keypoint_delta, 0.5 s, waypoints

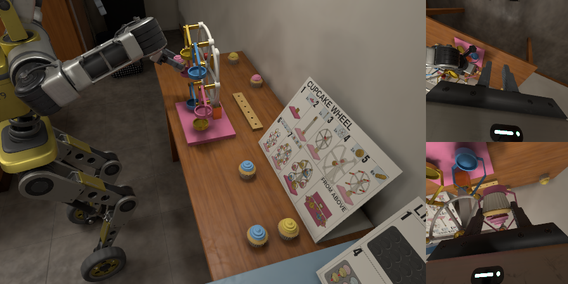R -135 557 1021, 77 60 22, -27 0 96, 58. L -411 396 1106, 30 94 -16, -32 26 91, 24. Base. Camera 768, 0 70 72, 100 0 0

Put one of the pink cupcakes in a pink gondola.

R531511508499499505502499496 B500500500
